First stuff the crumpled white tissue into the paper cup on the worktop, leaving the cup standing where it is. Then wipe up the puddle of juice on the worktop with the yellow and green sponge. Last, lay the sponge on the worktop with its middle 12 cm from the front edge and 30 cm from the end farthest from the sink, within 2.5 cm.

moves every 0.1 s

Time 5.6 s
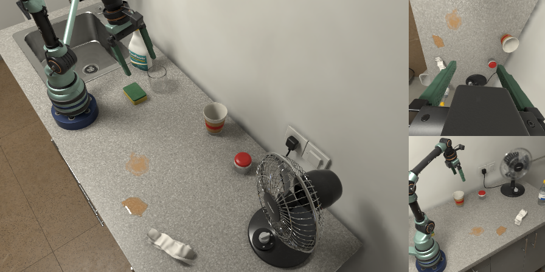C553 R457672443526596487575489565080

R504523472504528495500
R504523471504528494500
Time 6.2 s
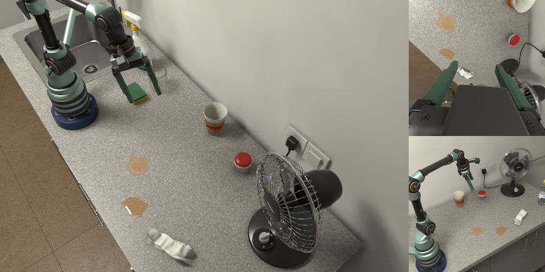C553 R459687425528594481596473509074

R503525469505528493500
R504524469505528492500
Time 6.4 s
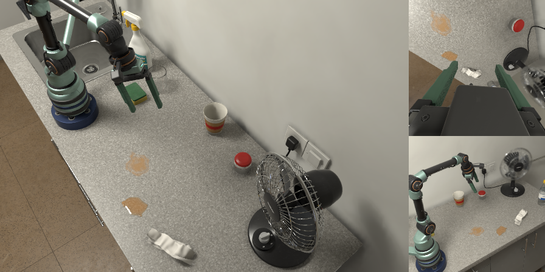C553 R460693419529593479594468488074

R503525469505527492500
R503525470504527492500
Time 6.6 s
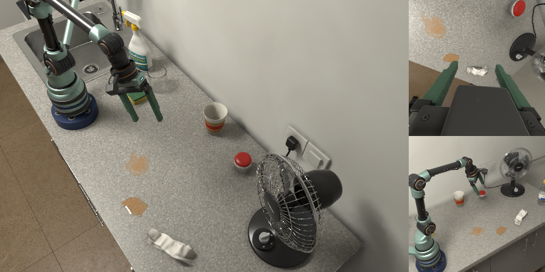C553 R461698413529593476588464469074

R503525469505527492500
R503525469505527491500
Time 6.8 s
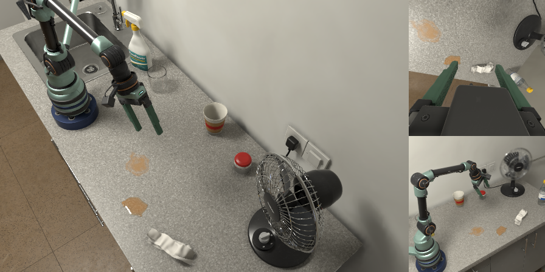C553 R462702408530592474581461455074

R504525469505527491500
R504525469505527491500
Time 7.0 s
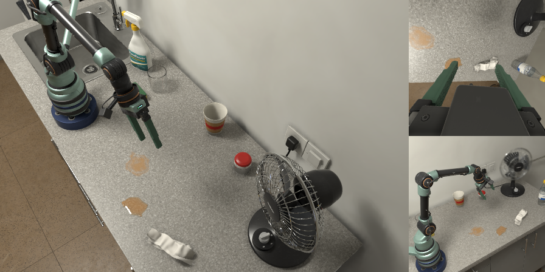C553 R463709400531591472564458435074

R504525468505526490500
R503526468505527490500
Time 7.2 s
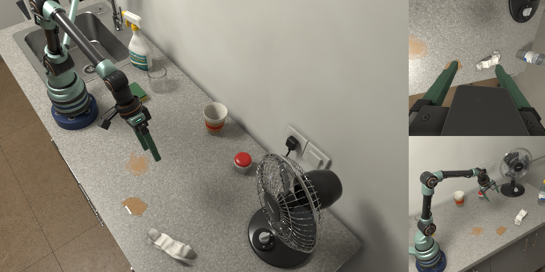C553 R464713395531590470552457426074

R503527468505527489500
R503526468505527489500
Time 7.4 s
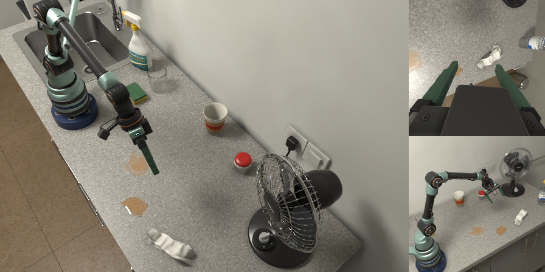C553 R465720387532589467528458414074

R504526468505526489500
R504526467505526489500
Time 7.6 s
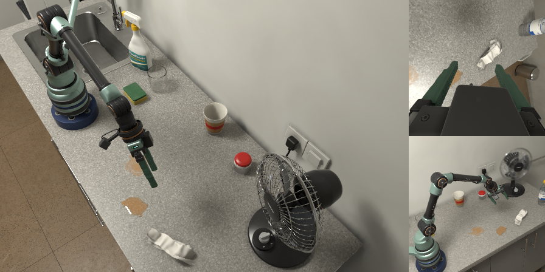C553 R466725380532588464507460409074

R504527468505526489500
R503527468506526488500
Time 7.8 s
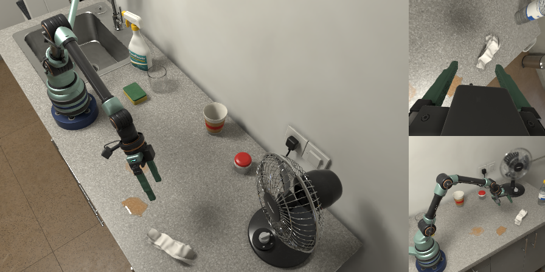C553 R467730375532587463492463407074

R504526468505525488500
R504526468505525488500
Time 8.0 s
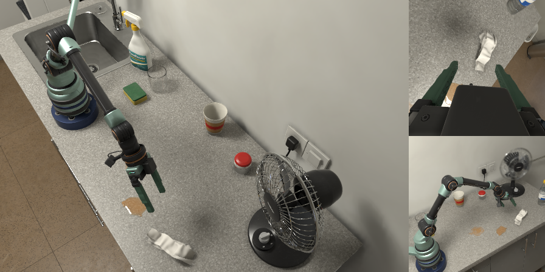C553 R468737367533586460468470410074

R504526469505524488500
R503522474504520489500
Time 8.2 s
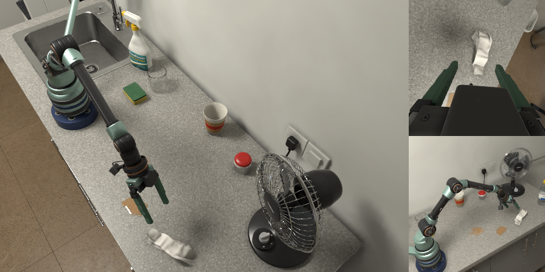C553 R469742361533584458451477416074

R502516480503516491500
R501509488502510495500
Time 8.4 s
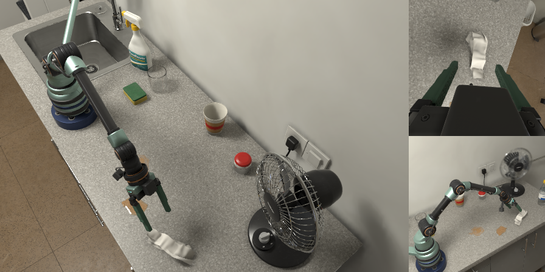C553 R469745357533583456441482421074

R501504495501504498500
hold
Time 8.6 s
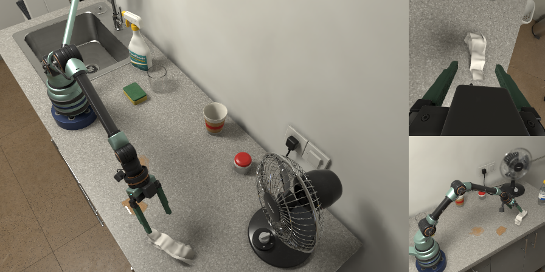C553 R469746357533584456439483422074

hold
R500501500
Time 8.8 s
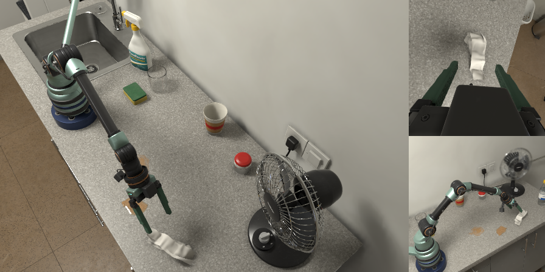C553 R469746357533583456440483422074

R502509496
R505519492
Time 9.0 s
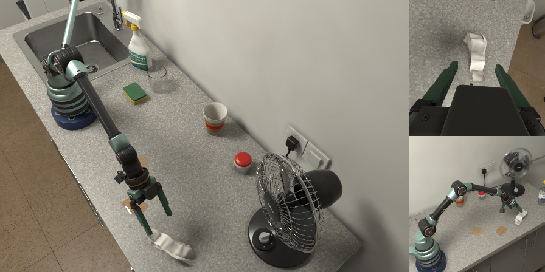C553 R470748356533584456440483422074

R508528489
R509530488
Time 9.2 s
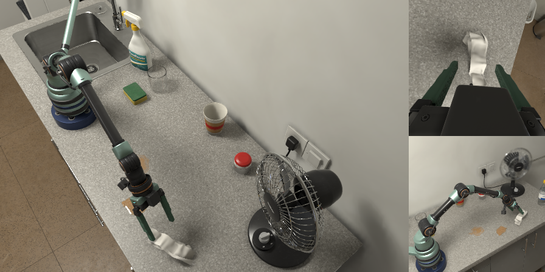C553 R472754353533584456440483422074

R510531487
R510529486
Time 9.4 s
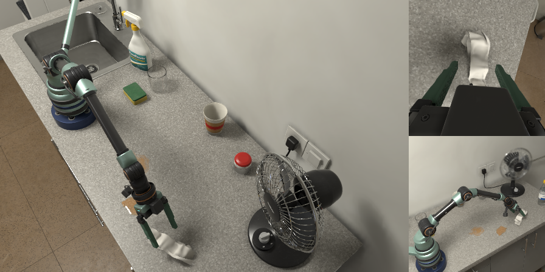C553 R474761350533584456440483422074

R509525488
R507520491
